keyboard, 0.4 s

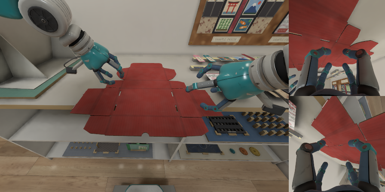R 175 181 229, -23 75 62, -97 -16 -17, 76, tips 0 -45 123, 45 0 123, 0 44 123, -45 0 123. L -113 190 333, 40 86 31, -87 25 43, 43, tips 0 28 123, 28 0 123, 0 -28 123, -30 0 123. Base. Head 0 42. Camera 1064, 0 67 74, 100 0 0

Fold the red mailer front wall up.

R> a25 f3 s36 i1 q3 j1 L> d24 f2 s7 k2 e7 l3 x15 thumb 0 -4 -1 index -5 0 -1 middle 0 5 -1 ring 6 0 -2
